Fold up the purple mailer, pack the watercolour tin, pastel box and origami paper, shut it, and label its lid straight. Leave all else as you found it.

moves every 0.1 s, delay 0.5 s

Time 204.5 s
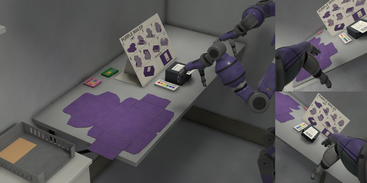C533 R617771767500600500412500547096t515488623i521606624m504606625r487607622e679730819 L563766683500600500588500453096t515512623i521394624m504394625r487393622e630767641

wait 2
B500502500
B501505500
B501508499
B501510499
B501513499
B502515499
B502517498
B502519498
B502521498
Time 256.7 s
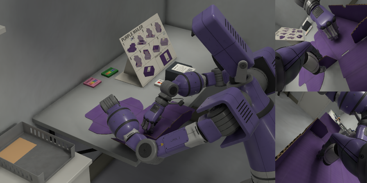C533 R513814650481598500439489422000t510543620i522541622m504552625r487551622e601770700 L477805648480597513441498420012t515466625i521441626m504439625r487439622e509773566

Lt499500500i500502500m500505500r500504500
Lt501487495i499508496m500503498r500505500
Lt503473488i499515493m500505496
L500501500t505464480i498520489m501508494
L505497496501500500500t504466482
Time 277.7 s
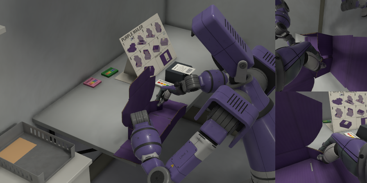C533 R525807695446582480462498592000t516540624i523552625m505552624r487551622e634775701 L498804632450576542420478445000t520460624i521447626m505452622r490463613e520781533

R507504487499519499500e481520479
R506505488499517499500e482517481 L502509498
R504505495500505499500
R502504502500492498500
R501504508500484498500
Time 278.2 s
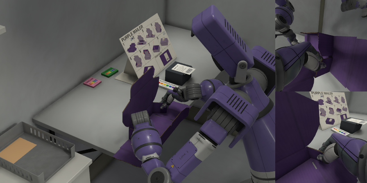C533 R529807689441581499495498600000t515540624i520552625m504552624r487551621e627786692 L499804631450576542420478445000t520460624i521447626m505451622r490464613e520781532

R501504509500483498500 L501509498
R501504506500489498500
hold
hold
R501506499499502499500
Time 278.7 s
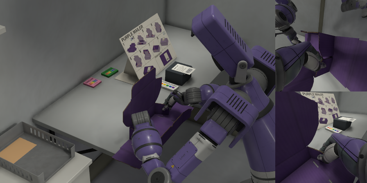C533 R531807688441581501497497600000t515540624i520553625m504552624r487550621e628786691 L499805631450576543420479445000t519460624i521447626m505451622r490464613e520781532

R501507499499504499500
R501508498499505499500 L501508499498499497500
R501509498499506498500 L501507501498498497500
R501511498499506498500 L501507503498497497500
R500512498499506498500e492506494 L501506504498497497500
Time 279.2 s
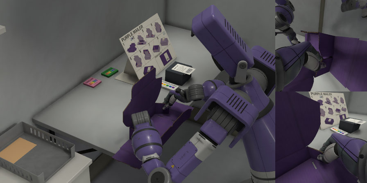C533 R531807689441581496489497599000t515540624i520553625m504552624r487550621e631784694 L499805631450576543420479445000t519460624i521447626m505451622r490464613e520781532

R500513499499506498500 L501505505498497498500
R500514499499505497500t504533482 L501505506498497498500
R501514500499503497500 L500504506
L500503506498498497500
R500513501 L500503505
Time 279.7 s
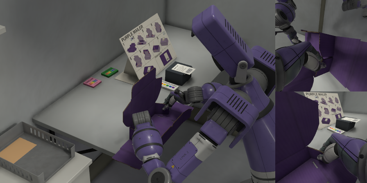C533 R531807688440580501499497600000t516540624i520552625m504552624r487550621e628787691 L499805631449576541421479442000t520460624i521447626m505451622r490464613e520782533

Lt500473487i499517492m500503498r498493505
Lt500491497i500506498m500501500r499497502
Lt500501500i500499500m500499500r500499500
Lt500501500i500499500m500498500r499498501
Lt499501500i500498500m500498500r499497501
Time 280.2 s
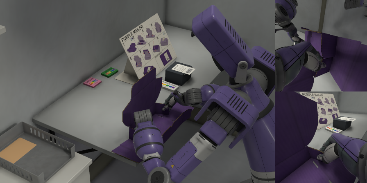C533 R531808688440580505504497600000t517540624i520552625m504552624r487550621e626788689 L499804633448577538424478439000t520460624i521447626m505451622r490464613e520782535

L500503502t499501500i500498500m500497501r498496502
L500503502500500499500t499505500i500493500m500494501r498490504
Lt496512499i500488500m500487502r498472508
Lt496513499i500488499m499485502r498466509
Lt497508499r501465508
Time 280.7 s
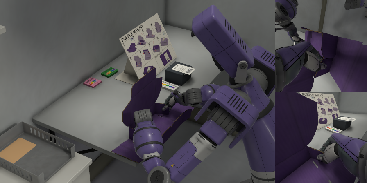C533 R531808688440580505504497600000t517540624i520552625m504552624r487550621e626788689 L499805633449577537423479439001t520463625i521445626m505449622r491465611e520782536

Lt498503500r500487503
Li500499500m500498500r499499501
Lr498504501
Lm500499500
hold
